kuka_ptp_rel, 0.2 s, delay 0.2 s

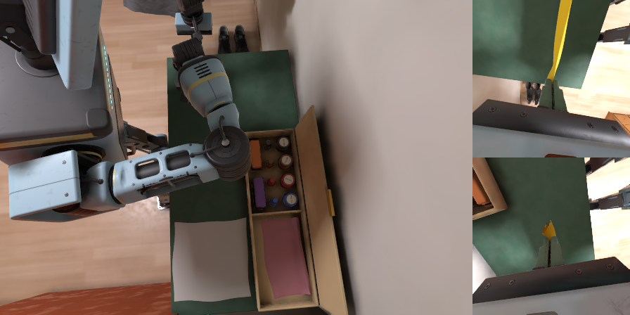R joints 108 5 -100 108 -88 83 25, 320 38 170, 0 -6 -100, -98 21 -1, 2. L joints 108 59 -102 129 88 -78 -33, 353 231 169, -1 -7 -100, -98 22 0, 2. Torso joints 491. Base. Camera 336 -425 1039, 6 26 -96, 97 -23 0

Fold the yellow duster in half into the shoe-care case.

R: GRIP(0.0)
L: GRIP(0.0)
SET_base({forward 0.0, left 0.0, turn_left -0.97})
